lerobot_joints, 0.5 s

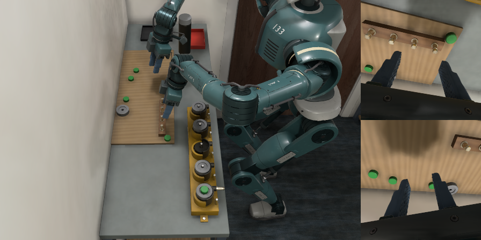R joints 110 19 -117 90 99 -60 45, 533 -48 130, 25 10 -96, -37 93 1, 36. L joints 107 39 -113 109 83 -68 72, 486 154 111, 28 0 -96, 0 100 0, 62. Torso joints 309. Base. Camera 455 1027 1049, -1 -66 -75, -100 2 0
{"right_j1.pos": 110.4, "right_j2.pos": 19.4, "right_j3.pos": -117.1, "right_j4.pos": 89.9, "right_j5.pos": 99.0, "right_j6.pos": -59.5, "right_j7.pos": 45.5, "right_grip.pos": 33, "left_j1.pos": 106.8, "left_j2.pos": 39.0, "left_j3.pos": -113.4, "left_j4.pos": 109.2, "left_j5.pos": 82.5, "left_j6.pos": -68.4, "left_j7.pos": 71.6, "left_grip.pos": 56, "t1.pos": 309.3, "forward.pos": 0.0, "left.pos": 0.0, "turn_left.pos": 0.0}

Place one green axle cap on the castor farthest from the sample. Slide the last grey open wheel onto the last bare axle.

{"right_j1.pos": 95.3, "right_j2.pos": 20.9, "right_j3.pos": -108.1, "right_j4.pos": 62.2, "right_j5.pos": 107.1, "right_j6.pos": -60.4, "right_j7.pos": -13.0, "right_grip.pos": 33, "left_j1.pos": 96.3, "left_j2.pos": 18.8, "left_j3.pos": -110.9, "left_j4.pos": 72.8, "left_j5.pos": 84.7, "left_j6.pos": -62.5, "left_j7.pos": 57.5, "left_grip.pos": 56, "t1.pos": 309.5, "forward.pos": 0.0, "left.pos": 0.0, "turn_left.pos": 0.0}
